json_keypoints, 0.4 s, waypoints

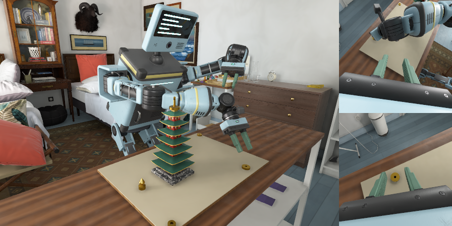R 733 -30 100, 65 -16 -74, -22 -98 2, 45. L 533 122 314, 23 -63 -74, -94 -35 0, 37. Base. Camera 1113 -774 477, -72 64 -29, 66 75 2
{"right": {"points": [654.7, -10.9, 189.7, 739.7, 1.3, 99.9, 725.5, -61.6, 101.0]}, "left": {"points": [504.6, 197.4, 402.9, 506.0, 112.3, 313.6, 559.2, 132.2, 313.6]}, "base": [0.0, 0.0, 0.000]}

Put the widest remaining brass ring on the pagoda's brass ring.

{"right": {"points": [668.2, -3.2, 116.3, 753.6, 9.0, 26.9, 739.2, -53.9, 27.9]}, "left": {"points": [504.4, 197.2, 403.1, 505.8, 112.0, 313.9, 559.1, 131.9, 313.8]}}
